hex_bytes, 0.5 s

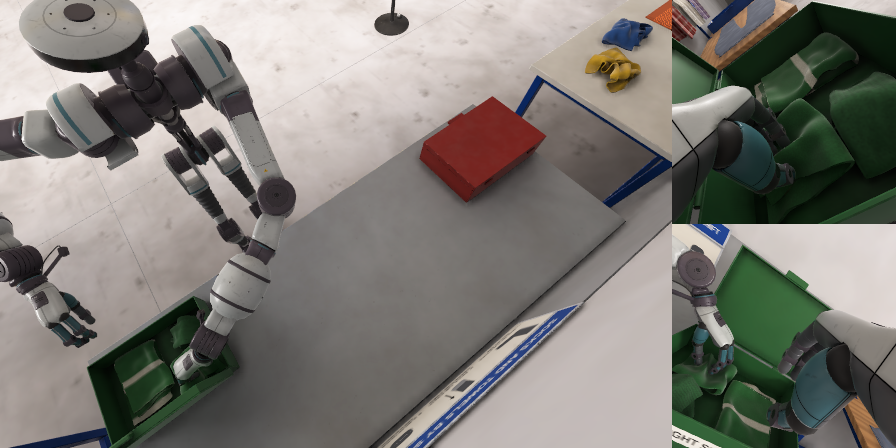R -786 914 122, 25 91 -34, 53 -42 -73, 45, tips 21 25 153, 30 90 155, 6 91 155. L -530 1134 28, -3 100 -3, 81 4 59, 25, tips 21 -46 154, 30 -93 155, 6 -90 155. Base. Camera 1988, -6 90 42, 100 7 0

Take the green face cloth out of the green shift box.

8008008008008008009FD8008008008008008008008008008007EE7A57F780A805FFF81A6DA78A8018C67CF80086D7DC800800800
